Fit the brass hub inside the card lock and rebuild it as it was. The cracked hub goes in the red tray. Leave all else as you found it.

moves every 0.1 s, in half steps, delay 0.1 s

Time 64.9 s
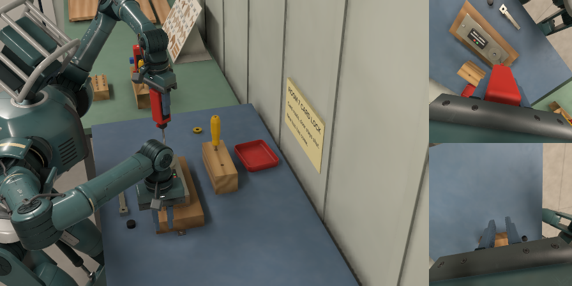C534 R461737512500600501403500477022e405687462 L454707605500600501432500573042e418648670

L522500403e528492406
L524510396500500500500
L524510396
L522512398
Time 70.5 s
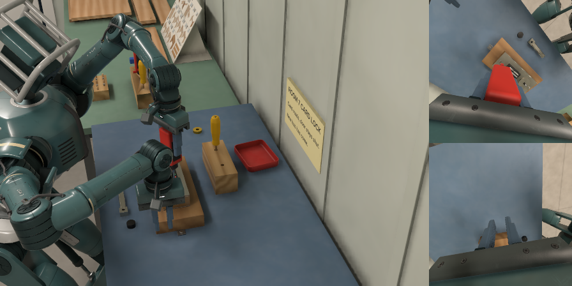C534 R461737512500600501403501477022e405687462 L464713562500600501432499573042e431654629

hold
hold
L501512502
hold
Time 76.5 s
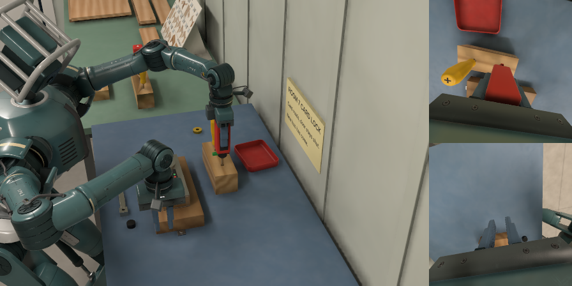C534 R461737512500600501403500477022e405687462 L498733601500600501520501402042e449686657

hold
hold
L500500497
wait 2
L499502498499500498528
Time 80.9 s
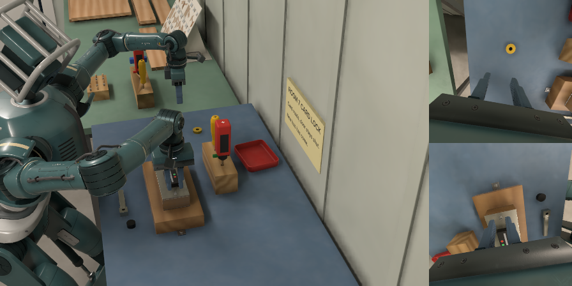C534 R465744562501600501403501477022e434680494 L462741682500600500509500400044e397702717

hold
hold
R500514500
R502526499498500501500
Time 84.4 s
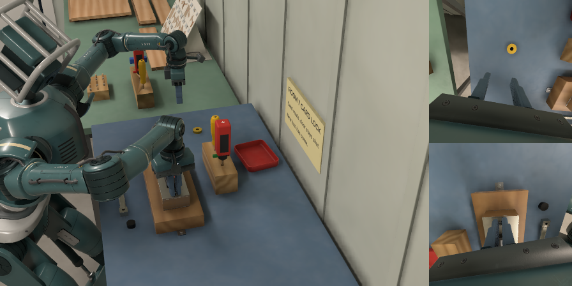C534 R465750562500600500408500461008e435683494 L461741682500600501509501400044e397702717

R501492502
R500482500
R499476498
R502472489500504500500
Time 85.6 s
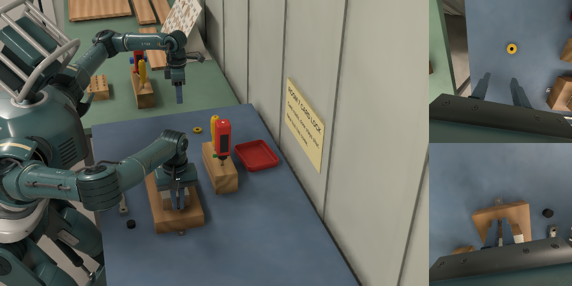C534 R467756553500600500403500477008e432685488 L461741682500600501509501400044e397702717

R500520500
R500510500
R500504500
hold
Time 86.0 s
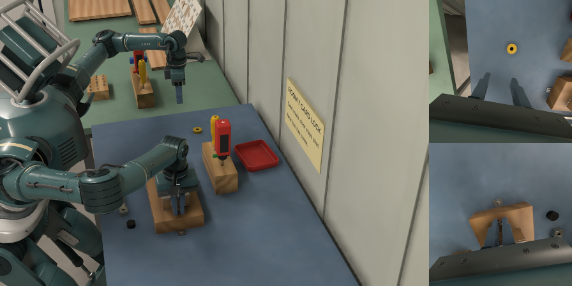C534 R467760553500600500403500477008e433687488 L461741682500600501509501400044e397702717

hold
R500502500500500500514
hold
hold
hold
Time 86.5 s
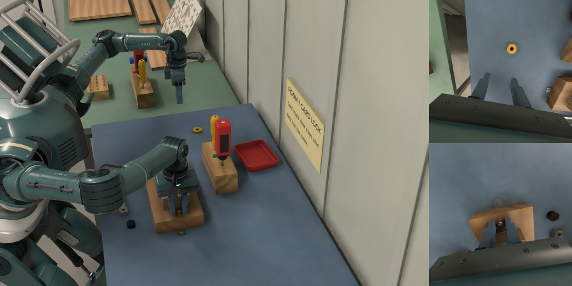C534 R467760552500600500403500477022e433687488 L461741682499600501509501400044e397702717

R500488500
R500468500
R499444506
R496426518
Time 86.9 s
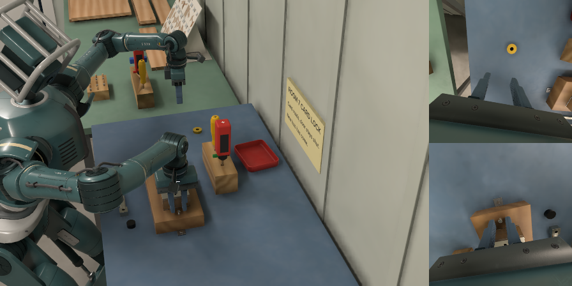C534 R467755553500600500403500477022e432686488 L461741682500600501509501400044e397702717

R490432544
R484456573e518466556
R478476592
R477484598
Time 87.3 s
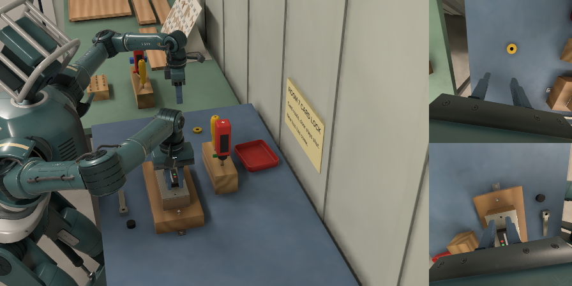C534 R465743564500600500403500477022e434679494 L461741682499600501509501400044e397702717

R477484598
R477486598
R478488597
R477490598
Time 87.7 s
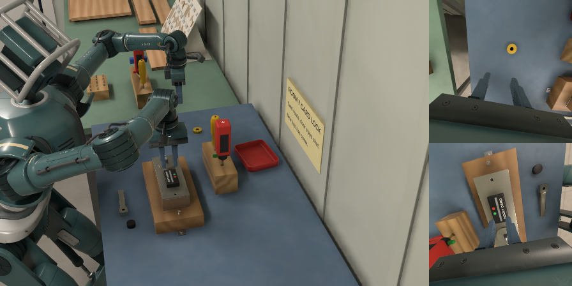C534 R460740585500600500403500477022e439676511 L461741682500600501509501400044e397702717

R479498594e506494587
R480508588
R485518565
R492528533
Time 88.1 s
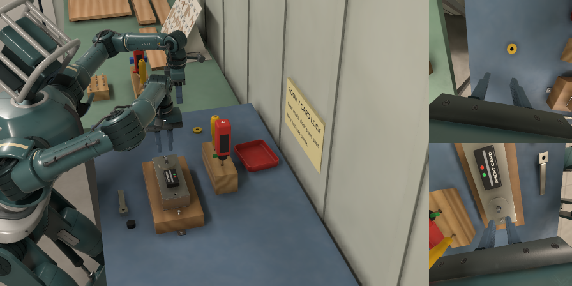C534 R455740605500600500403500477022e441675530 L461741682500600501509501400044e397702717

R497526510
R500514500
R500504500
hold
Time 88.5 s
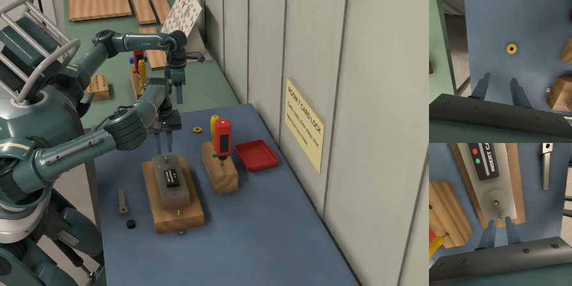C534 R454744607500600500403500477022e441678534 L461741682500600501509501400044e397702717

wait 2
R501512502
R501524504
R501528504
R500522503
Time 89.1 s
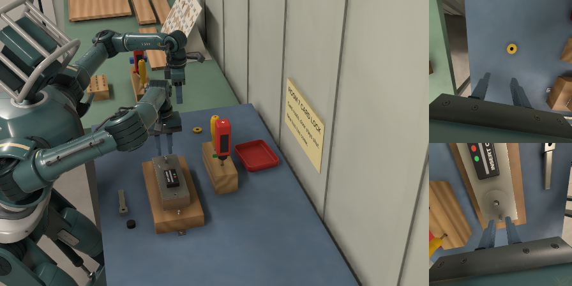C534 R454747608500600500403500477022e442679535 L461741682500600501509501400044e397702717

R500512500
hold
hold
R500500500500500500497
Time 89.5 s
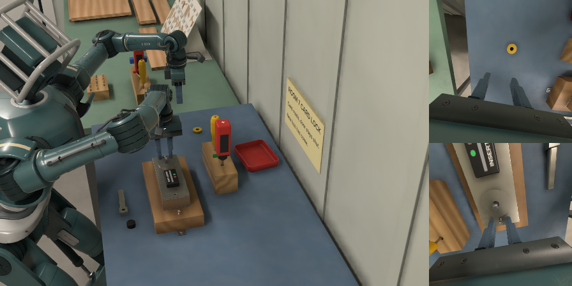C534 R454750608500600500403500477022e442680535 L461741682500600501509501400044e397702717

hold
R500500500500500500497
hold
R500500500500500500497
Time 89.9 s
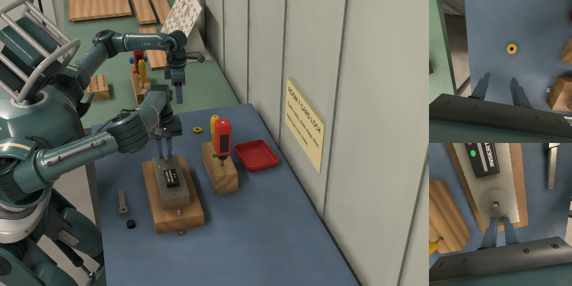C534 R454750608500600500403500477016e442680535 L461741682500600501509501400044e397702717

hold
R500500500500500500497
hold
R500500500500500500497
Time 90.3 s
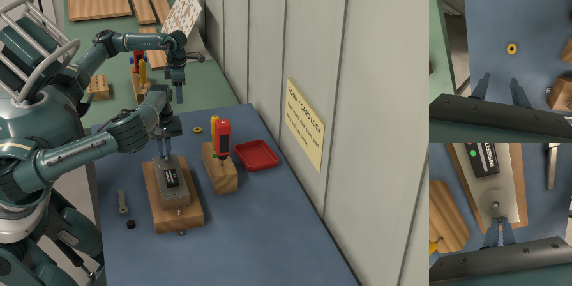C534 R454750608500600500403500477010e442680535 L461741682500600501509501400044e397702717

hold
hold
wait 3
R500498500500488500500
R500498500500478500500
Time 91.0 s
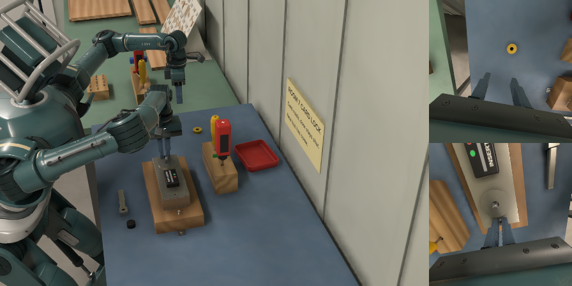C534 R454750608500600500403500477008e442680535 L461741682500600501509501400044e397702717

R500498500500476500500
R500498500500480500500
R501500502500488500500
R501500502
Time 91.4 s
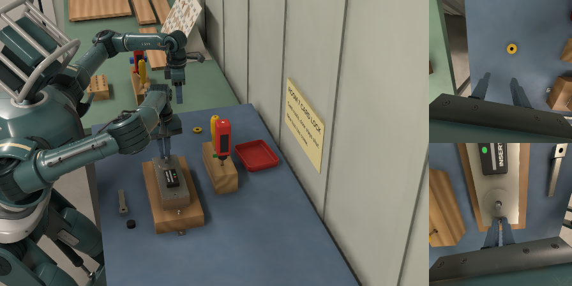C534 R454750608500600500407500462008e443681535 L461741682500600501509501400044e397702717

R500500500499500498495
hold
R501496502
R501492502
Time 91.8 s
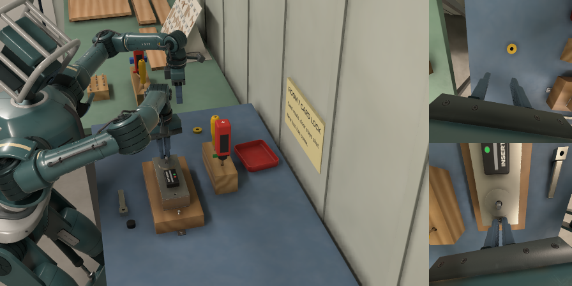C534 R454750608500600500408500461008e443681535 L461741682500600501509501400044e397702717

R500484500
R498476501
R497470510500504500500
R495476521500510500500
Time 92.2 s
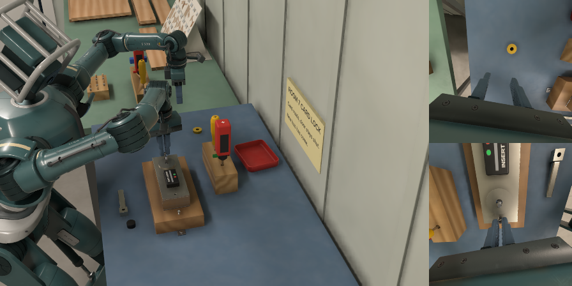C534 R454746608501600500408500461008e442680535 L461741682500600501509501400044e397702717

R493500532500518500500
R492528540500520500500
R493550535500516500500
R496558522502512499500
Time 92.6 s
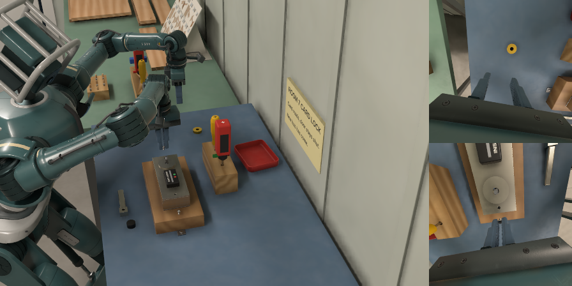C534 R453746614501600499404500471008e441680541 L461741682500600501509501400044e397702717

R498554511e503518515
R498544504501504502500
R498530501
R500520500500500500500
